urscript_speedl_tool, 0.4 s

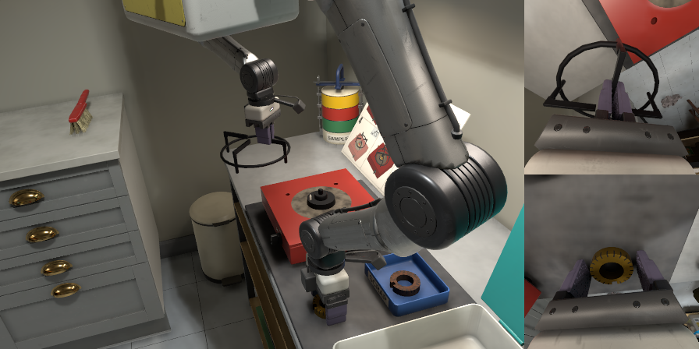R 66 675 650, 0 100 0, 25 0 -97, 73. L -41 501 1085, 0 100 0, -51 0 -86, 6. Base. Camera 1460, -5 49 87, 100 10 0

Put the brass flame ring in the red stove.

speedl(in_tool([0.000, 0.000, 0.000, 0.00, 0.00, 0.00]), a=5) # right
rq_move(166) # right
speedl(in_tool([0.000, 0.000, 0.000, 0.00, 0.00, 0.00]), a=5) # left
rq_move(255) # left
set_base([0.000, 0.000, 0.000])
